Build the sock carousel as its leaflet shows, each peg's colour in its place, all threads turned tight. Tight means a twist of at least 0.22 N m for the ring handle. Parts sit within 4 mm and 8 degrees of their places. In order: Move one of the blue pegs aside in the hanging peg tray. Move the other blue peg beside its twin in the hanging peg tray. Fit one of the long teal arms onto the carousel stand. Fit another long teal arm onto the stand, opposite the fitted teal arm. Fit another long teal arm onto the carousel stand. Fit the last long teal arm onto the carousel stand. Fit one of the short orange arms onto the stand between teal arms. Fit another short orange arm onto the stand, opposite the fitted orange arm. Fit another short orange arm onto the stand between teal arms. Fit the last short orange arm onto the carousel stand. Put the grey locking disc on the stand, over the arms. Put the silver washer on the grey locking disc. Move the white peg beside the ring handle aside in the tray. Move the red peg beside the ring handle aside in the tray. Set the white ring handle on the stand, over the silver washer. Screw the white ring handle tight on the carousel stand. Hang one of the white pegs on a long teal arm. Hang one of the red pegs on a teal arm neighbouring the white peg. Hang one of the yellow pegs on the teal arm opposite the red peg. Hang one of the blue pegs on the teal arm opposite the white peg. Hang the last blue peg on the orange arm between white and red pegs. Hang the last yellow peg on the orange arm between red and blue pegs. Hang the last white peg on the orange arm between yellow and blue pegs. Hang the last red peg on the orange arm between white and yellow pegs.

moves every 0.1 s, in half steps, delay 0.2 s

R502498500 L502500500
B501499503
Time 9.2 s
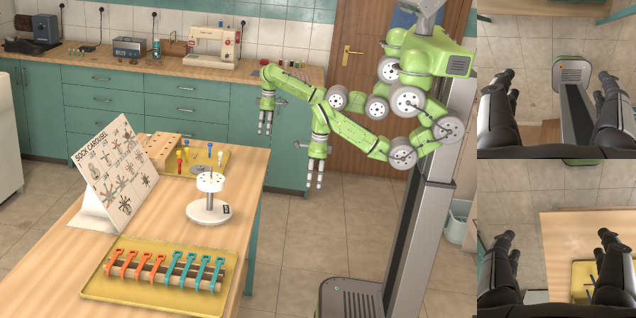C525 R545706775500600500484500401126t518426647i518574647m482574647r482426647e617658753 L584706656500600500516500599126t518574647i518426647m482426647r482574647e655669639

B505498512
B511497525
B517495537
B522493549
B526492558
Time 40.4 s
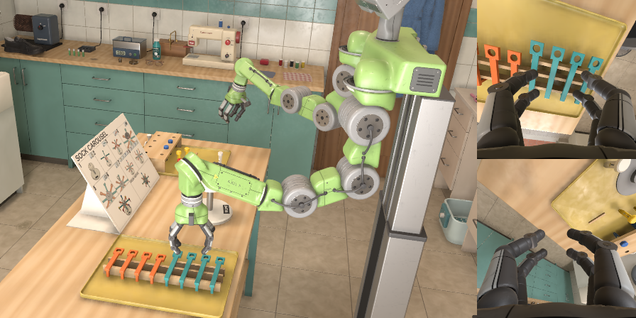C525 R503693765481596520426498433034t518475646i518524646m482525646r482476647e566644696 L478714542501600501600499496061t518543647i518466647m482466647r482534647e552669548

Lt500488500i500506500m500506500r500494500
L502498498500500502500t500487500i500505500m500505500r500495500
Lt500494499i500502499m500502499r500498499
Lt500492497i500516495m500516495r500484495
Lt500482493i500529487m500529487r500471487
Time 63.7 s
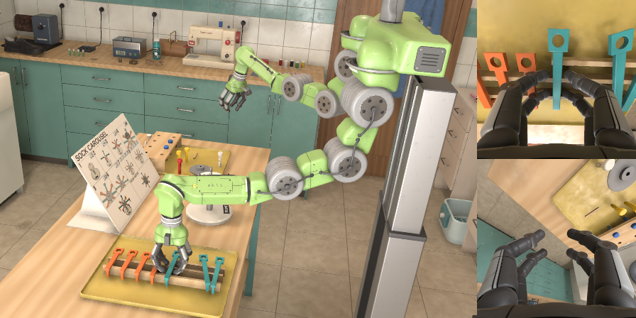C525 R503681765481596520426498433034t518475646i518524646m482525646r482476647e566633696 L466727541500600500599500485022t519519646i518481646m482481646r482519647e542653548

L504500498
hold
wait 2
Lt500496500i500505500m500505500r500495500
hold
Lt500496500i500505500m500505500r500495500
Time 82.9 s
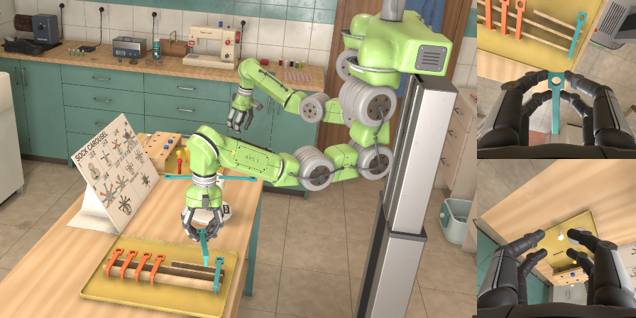C525 R514686712492599509446503416034t518475646i518525646m482525646r482476647e582644665 L489679516499600500598501517019t518517645i518482646m482488644r482511644e559640541

R520514404490480488500e518510470
R516510428492486490500e512508480
R510508452492490494500
R506504478 Li500543470m500532481r500468480
hold
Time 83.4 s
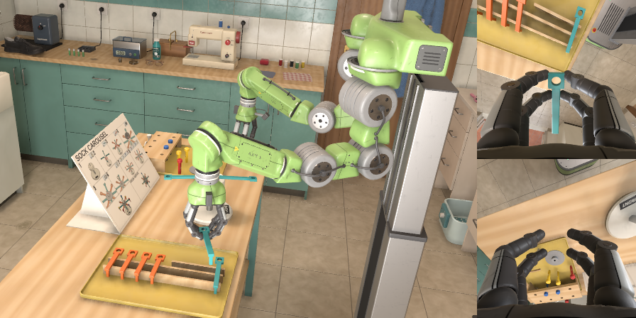C525 R519689690499600501459501409034t518475646i518525646m482525646r482476647e587647658 L490677514500600500598500519019t518517645i518482646m482488644r482511644e559638540

R504500500
R502500500
hold
hold
B501498496
B502490483
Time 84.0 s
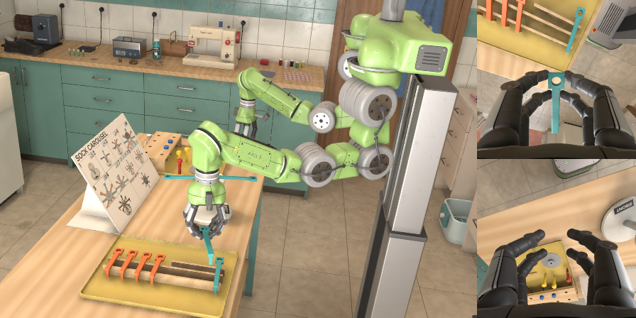C525 R519689689500600500460500408034t518475646i518525646m482525646r482476647e587647658 L490677514500600500598500519019t518517645i518482646m482488644r482511644e559638540

B504480465
B505471449
B506466438
B507464435
B507465438
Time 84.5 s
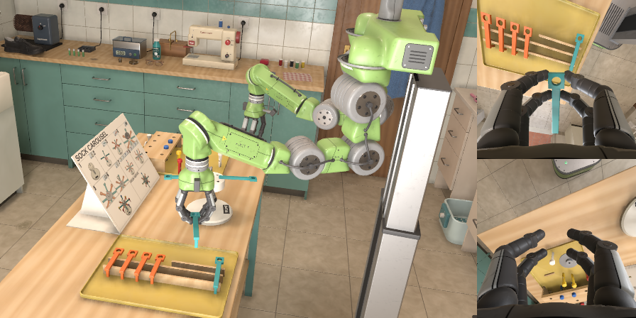C525 R532689713500600500447500415034t518475646i518525646m482525646r482476647e595647673 L480677543500600500600500505019t518517645i518482646m482488644r482511644e552638560

B505470448
Lt500469482i500543470m500531482r500468481 B503479462
B502490480
B502495488
B504490480
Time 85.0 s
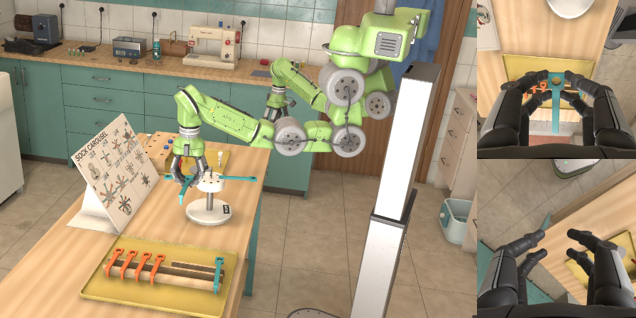C525 R553690740499600499434499425034t518475646i518525646m482525646r482476647e609647689 L474677582500600499599500489019t518517645i518482646m482488644r482511644e546638585

B507481462
B510472447
B512467437
R510506518 B512466435
B511468439
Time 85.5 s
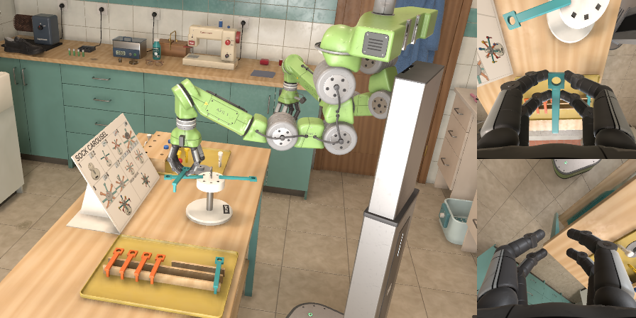C525 R572689758500600500424500435034t518475646i518525646m482525646r482476647e620647702 L469678613501600500597500474019t518517645i518482646m482488644r482511644e543638608

B508474451
B505484467
Lt500469481i500544469r500469482 B502494485
B504496488
B510490475
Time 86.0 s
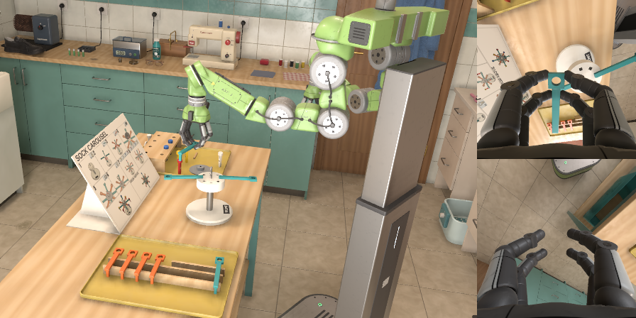C525 R597689777499600500415499448034t518475646i518525646m482525646r482476647e634647712 L474677650500600499591500460019t518517645i518482646m482488644r482511644e544638631

B517483457
B522476443
B524473437
B524472436
B522475441
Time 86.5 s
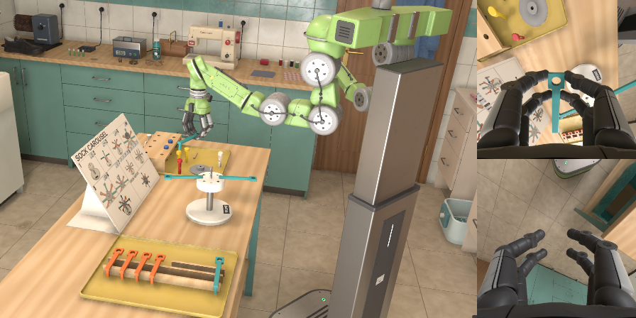C525 R617689792500600500407500462034t518475646i518525646m482525646r482476647e645647723 L475677686500600500584500446019t518517645i518482646m482488644r482511644e544638657

B517481453
B511488469
L494500484i500544468m500531483 B505495485
B507499487
B515498474
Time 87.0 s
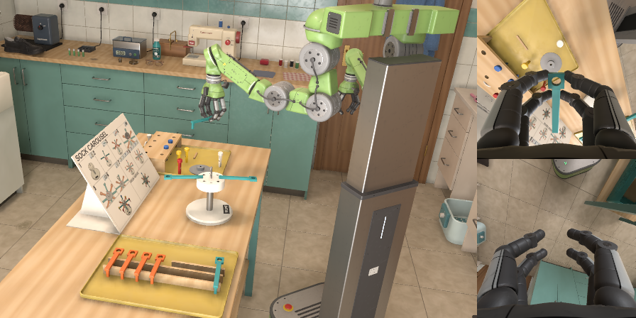C525 R641689804499600500403499476034t518475646i518525646m482525646r482476647e657647730 L485677720500600499575500434019t518517645i518482646m482488644r482511644e547638680

B526495455
B533492442
B537491436
B537491436
B534492442
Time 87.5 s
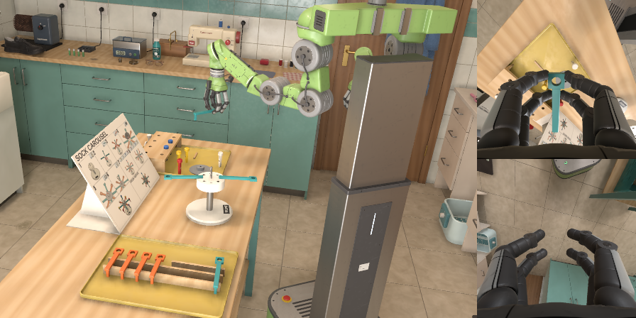C525 R658689813500600500400500492034t518475646i518525646m482525646r482476647e663647739 L490677755500600500563500422019t518517645i518482645m482488644r482512644e546638707

B525494456
B515497473
hold
hold
hold
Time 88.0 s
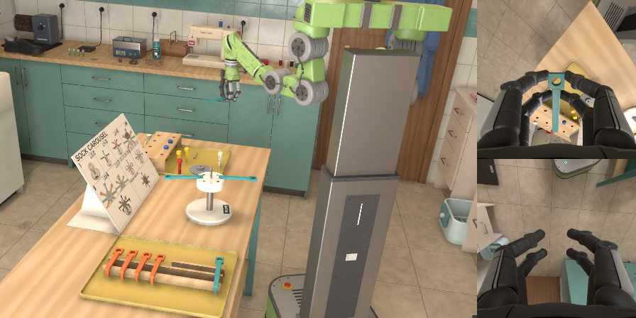C525 R676689819500600500400500506034t518475646i518525646m482525646r482476647e670647743 L501677785500600499552500414019t518517645i518482645m482488644r482512644e549638729

hold
Lm500530483r500469483
hold
hold
hold
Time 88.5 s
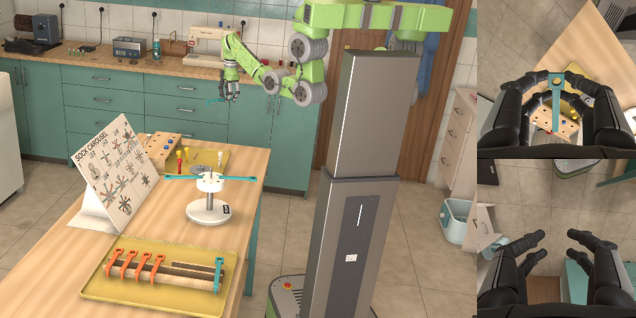C525 R675689819500600500400500506034t518475646i518525646m482525646r482476647e669647744 L501677785500600499552499415019t518517645i518482645m482488644r482512644e549638729

hold
hold
L492512488500508500500
L480528480500518500500
L464550464500530498500
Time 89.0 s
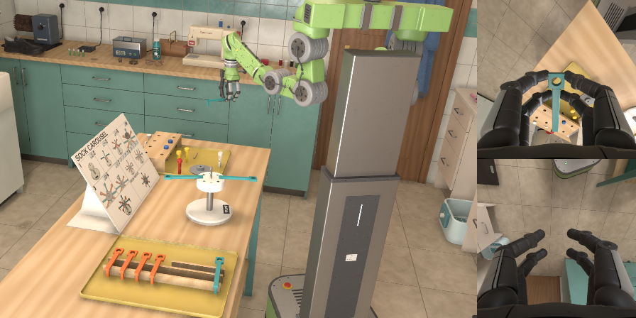C525 R675689818500600500400500506034t518475646i518525646m482525646r482476647e669647744 L500678783500600500550500413019t518517645i518482645m482488644r482511645e549638729

L452566448498540498500e486542482
L446578434498546498500
L446582428500550498500
L448582428502550500500
L454582430500548500500
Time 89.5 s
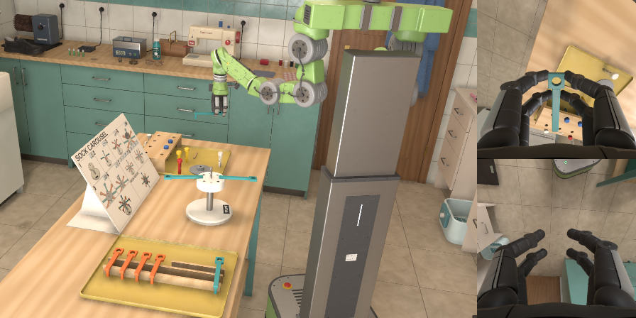C525 R675689818500600500400500506034t518475646i518525646m482525646r482476647e669647744 L488696770503600498516498401019t518517645i518482645m482488644r482511645e545650724

L464578442500540500500
L476570460500528500500
L488564478500514502500
L498558490
L502552498
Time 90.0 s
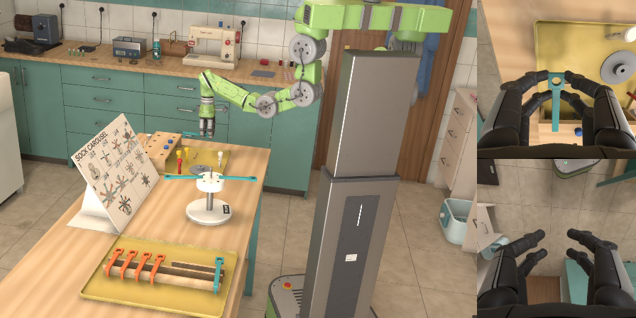C525 R675689818500600500400500506034t518475646i518525646m482525646r482476647e669647744 L479716758504600498485499401019t518517645i518482645m482488644r482512645e543661720

L504548500
L502536500
L502524498
L502510498
L502502498
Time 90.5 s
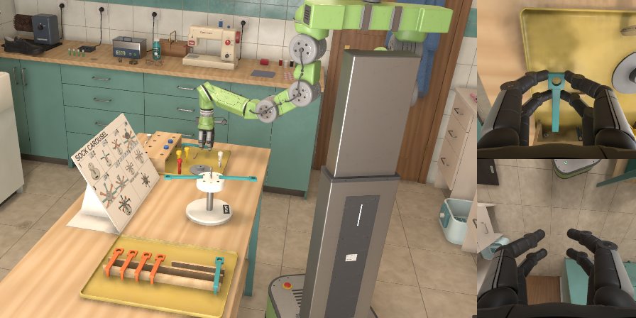C525 R675689818500600500400500506034t518475646i518525646m482525646r482476647e669647744 L479727757503600498485498401019t518517645i518482645m482488644r482512645e544664720

hold
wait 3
L502498500
L504498500
hold
hold
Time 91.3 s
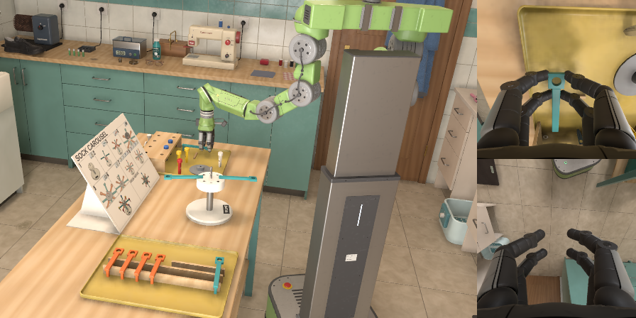C525 R675689818500600500400500506034t518475646i518525646m482525646r482476647e669647744 L479728758503600498485498401019t518517645i518482645m482488644r482512645e544665720

hold
L496498502
L488498506502500502500
L480498510504500502500t500468481i500544467m500530484r500470483
L472498512504500502500
L466498512504498504500
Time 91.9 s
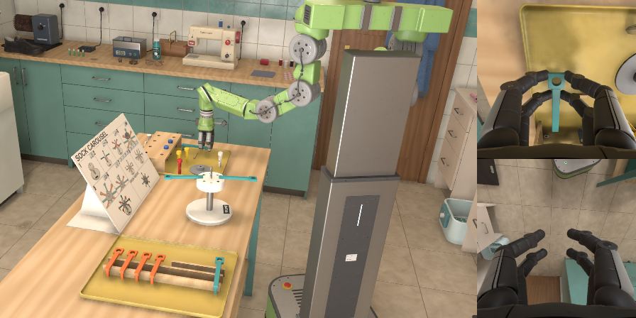C525 R675689818500600500400500506034t518475646i518525646m482525646r482476647e669647744 L478728759502600499485499401019t518517645i518482645m482488644r482512645e542664721

L464498512506498504500
L462500508506500504500
L462502506506500504500
L466504504506500504500
L470502504504500504500
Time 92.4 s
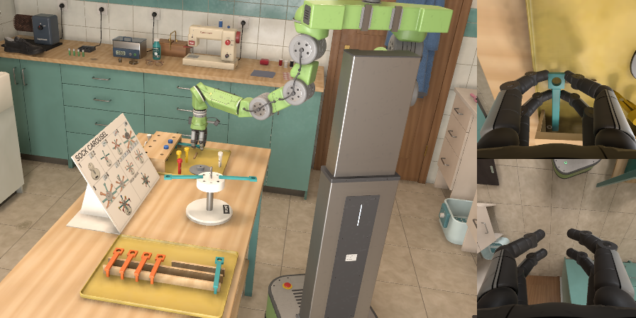C525 R675689818500600500400500506034t518475646i518525646m482525646r482476647e669647744 L468728762500600503486503401019t518517645i518482645m482488645r482512645e535662723

L472502502502500504500
L474500502502500504500
L476502502
L478502500502500504500
L484500500
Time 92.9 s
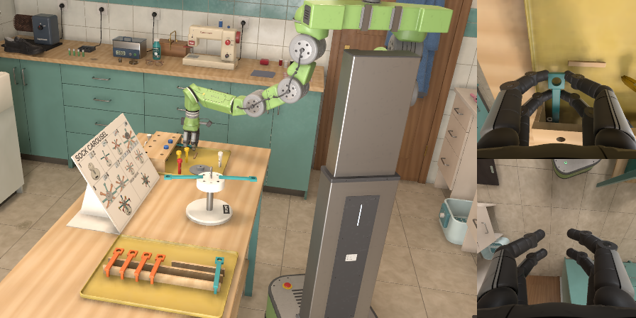C525 R675689818500600500400500506034t518475646i518525646m482525646r482476647e669647744 L459730763498600506486505401019t518517645i518482645m482488645r482512645e529660725

L490498500502500502500
L496498500
hold
hold
hold
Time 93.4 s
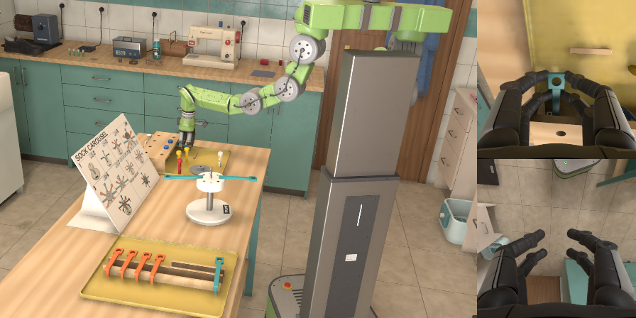C525 R674689818500600500400500506034t518475646i518525646m482525646r482476647e669647744 L456730764496600507486506401019t518517645i518482645m482488645r482512645e527659725

hold
L500498500
L498498502
L498498506
L500500506
L500500508
L500498508
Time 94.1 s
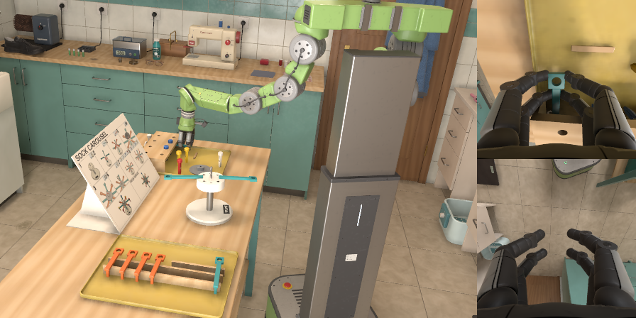C525 R675689818500600500400500506034t518475646i518525646m482525646r482476647e669647744 L455730765496600507486506401019t518517645i518482645m482488645r482512645e526658726

L502498508
L504500506
L502500504
L502502500
L502504500
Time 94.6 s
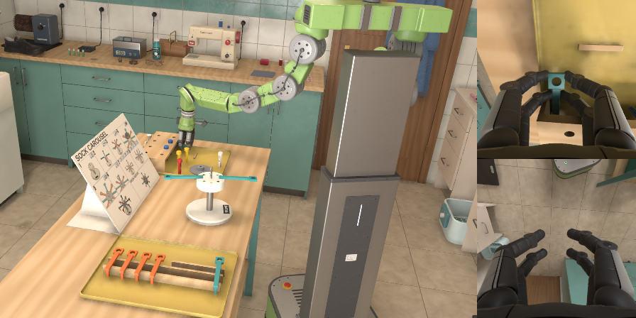C525 R675689818500600500400500506034t518475646i518525646m482525646r482476647e669647744 L455731767496600507486506401019t518517645i518482645m482488645r482512645e525657728

L504504498500502498500
L506500496
L508498494498504498500
L508498492498508498500
L510498490498510498500
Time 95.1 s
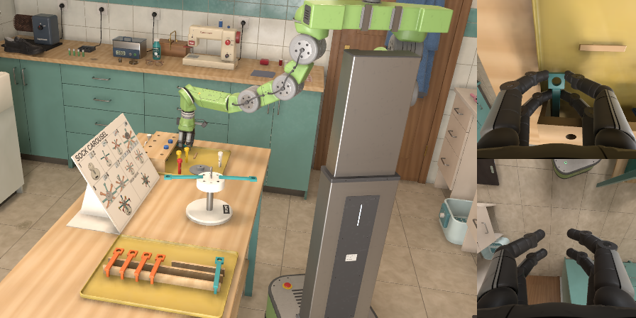C525 R675689818500600500400500506034t518475646i518525646m482525646r482476647e669647744 L455732767497600507485506401019t518517645i518482645m482488645r482512645e525658727

L510498486498512498500
L510496486496514496500
L508494486496514496500
L508494486494514496500
L508496486494514496500
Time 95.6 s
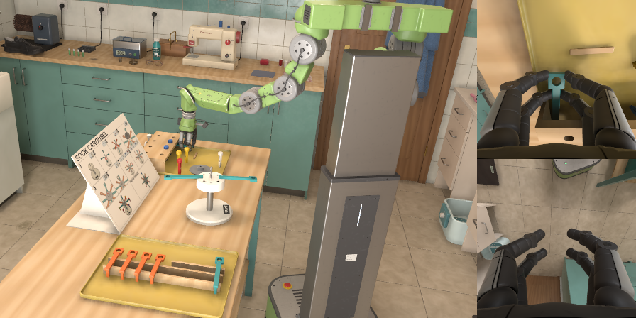C525 R675689818500600500400500506034t518475646i518525646m482525646r482476647e669647744 L457731764499600504474504403019t518517645i518482645m482488645r482512645e526658727

L508496486494516496500
L508494484494516496500
L510494482492516496500
L510494482492516498500
L510496482492518500500
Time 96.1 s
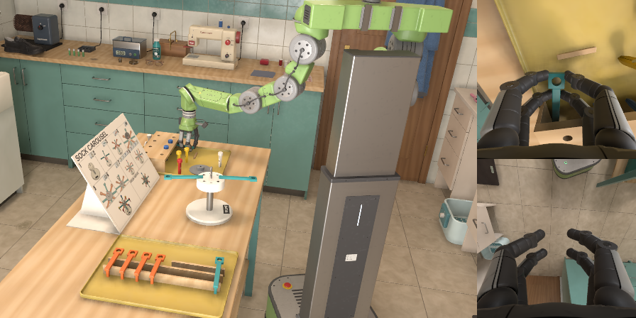C525 R675689818500600500400500506034t518475646i518525646m482525646r482476647e669647744 L459730761502600499461500408019t518517645i518482645m482488645r482512645e526658726

L510498480492520500500
L512498480492518502500
L514498480492516504500
L516498480492514504500t500467480i500544468m500529484
L518500478492514504500
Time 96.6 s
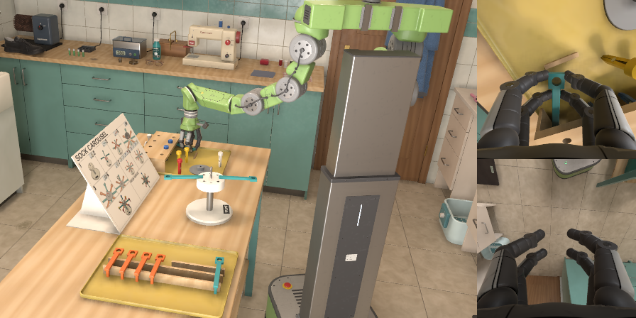C525 R675689818500600500400500506034t518475646i518525646m482525646r482476647e669647744 L461729756500600492447493416019t518517645i518482645m482488645r482512645e530660725

L520500478494510502500
L520498480496506502500
L522498480498504500500
L522500482
L522500482
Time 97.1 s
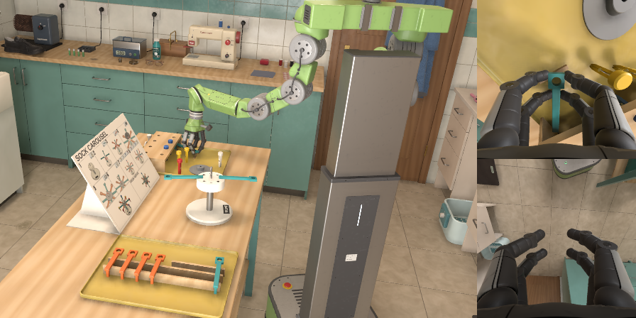C525 R675689818500600500400500506034t518475646i518525646m482525646r482476647e669647744 L465729750495599488439487421019t518517645i518482645m482488645r482512645e537664722

L522500482
L522500482
L520500484
L516500488
L510498492
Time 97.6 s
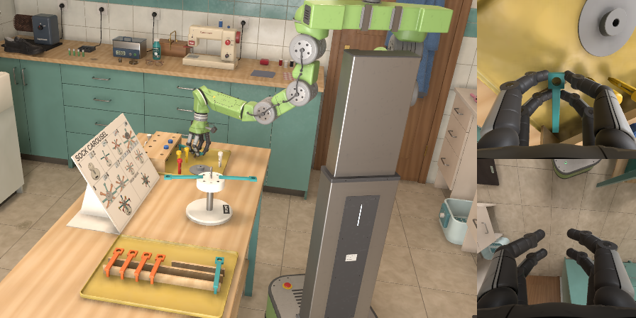C525 R675689818500600500400500506034t518475646i518525646m482525646r482476647e669647744 L471729746496599488439488422019t518517645i518482645m482488645r482512645e543666718

L506488496
L502476500502496500500
L508468504506488496500
L516468502510480490500
L512478500
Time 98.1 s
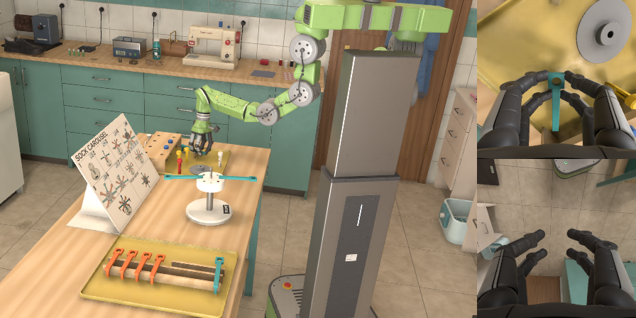C525 R675689818500600500400500506034t518475646i518525646m482525646r482476647e669647744 L473726745496599489441489420019t518517645i518482645m482488645r482512645e544665717

L506490500
hold
hold
L500488498
L502474498500498500500
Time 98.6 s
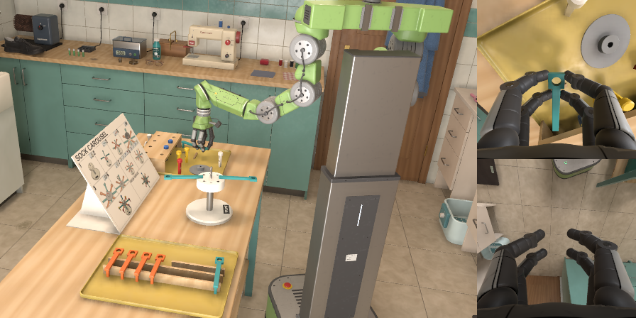C525 R675689818500600500400500506034t518475646i518525646m482525646r482476647e669647744 L475723746501600492447494416019t518517645i518482645m482488645r482512645e544664717

L502456500
Re500498500 L506442502500500500500e496488504
L518434516502506498500e500486506
L532436532502512498500
L552442552504518498500
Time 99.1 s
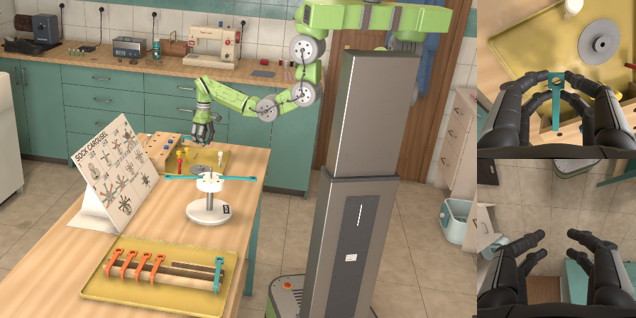C525 R675689818500600500400500506034t518475646i518525646m482525646r482476647e669647744 L475713746501600493447494416019t518517645i518482645m482488645r482512645e544661718

L570450566504524498500
L582450570506526498500
L586450570506528498500
L588452562506528498500
L582456554506526498500
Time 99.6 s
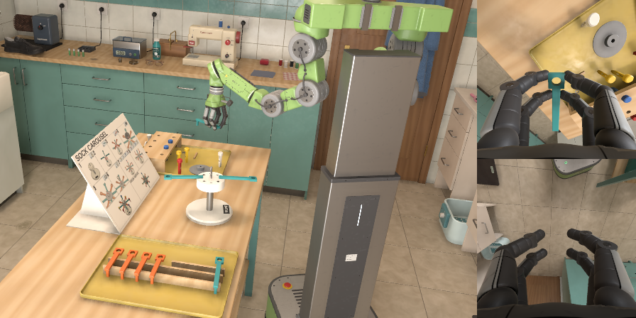C525 R675689818500600500400500506034t518475646i518525646m482525646r482476647e669647744 L491698762500600496432497427019t518517645i518482645m482488645r482512645e552656719

L564466538504520498500
L542476524502514498500
L522488512
hold
hold
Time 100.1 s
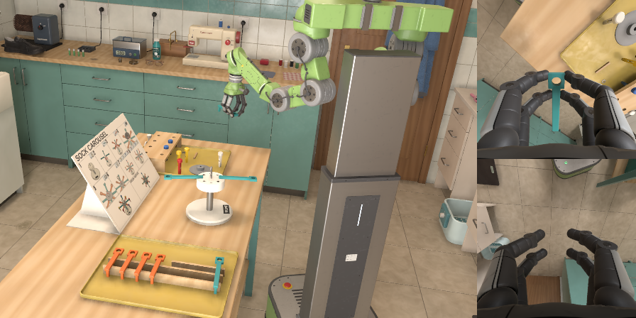C525 R675689818500600500400500506034t518475646i518525646m482525646r482476647e669647744 L508689773499600500419499441019t518517645i518482645m482488645r482512645e557651719

hold
B500500501
L502498498 B494500507
B484501520
B471502536
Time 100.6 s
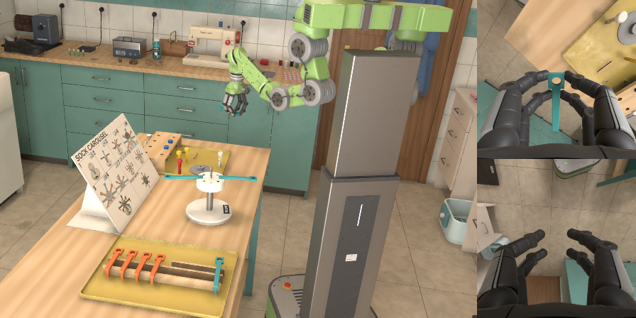C525 R674689819500600500400500506034t518475646i518525646m482525646r482476647e669647744 L508689773500600499419500441019t518517645i518482645m482488645r482512645e557651718

B460503549
B451503560
B445502568
B441502574
B440502575
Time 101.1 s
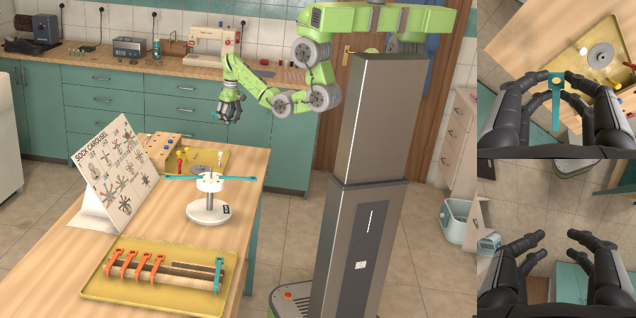C525 R657689806500600500401500489034t518475646i518525646m482525646r482476647e663646729 L500689734500600500430500428019t518517645i518482645m482488645r482512645e558651684

B442502573
B445501569
B451501561
B460502550
B471502537
